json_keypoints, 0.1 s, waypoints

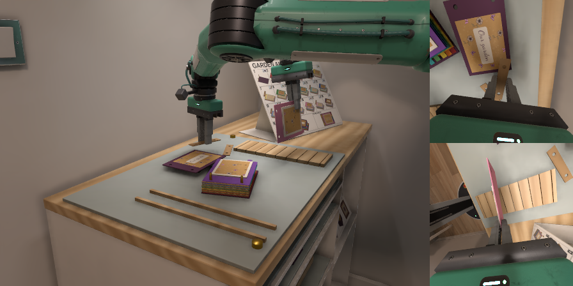R 507 18 155, -20 3 -98, 98 -3 -20, 4. L 705 194 57, 0 0 -100, 97 -23 0, 21. Base. Camera 94 936 335, 59 -76 -29, -79 -61 0
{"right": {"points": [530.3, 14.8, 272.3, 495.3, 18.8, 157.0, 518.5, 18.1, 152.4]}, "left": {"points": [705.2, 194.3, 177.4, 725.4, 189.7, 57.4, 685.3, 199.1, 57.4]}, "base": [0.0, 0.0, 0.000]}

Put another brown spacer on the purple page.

{"right": {"points": [534.0, 14.0, 274.4, 492.5, 20.7, 161.6, 511.7, 19.1, 156.2]}, "left": {"points": [687.2, 209.9, 184.5, 701.8, 204.6, 64.4, 670.4, 215.2, 64.7]}, "base": [0.1, -0.6, 0.000]}
